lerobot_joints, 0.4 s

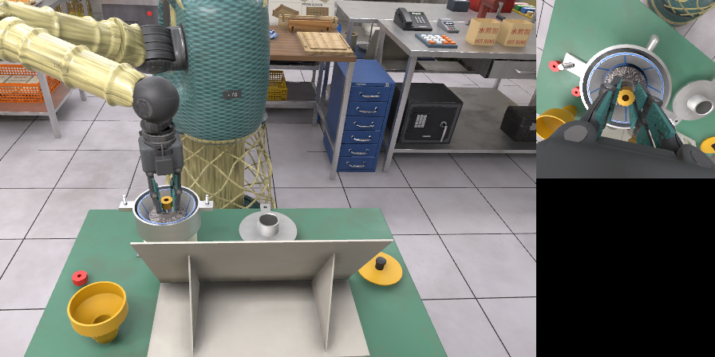R joints 128 53 53 113 -71 -78 -128, 669 -280 165, 0 -1 -100, 2 100 -1, 24. Torso joints 528. Camera 1412 -339 728, -76 30 -57, 34 94 5
{"j1.pos": 128.3, "j2.pos": 53.4, "j3.pos": 53.5, "j4.pos": 113.4, "j5.pos": -71.5, "j6.pos": -78.4, "j7.pos": -128.2, "grip.pos": 21, "t1.pos": 527.7}

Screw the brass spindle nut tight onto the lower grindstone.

{"j1.pos": 130.3, "j2.pos": 52.2, "j3.pos": 50.2, "j4.pos": 113.4, "j5.pos": -70.3, "j6.pos": -76.2, "j7.pos": -90.8, "grip.pos": 0, "t1.pos": 528.2}
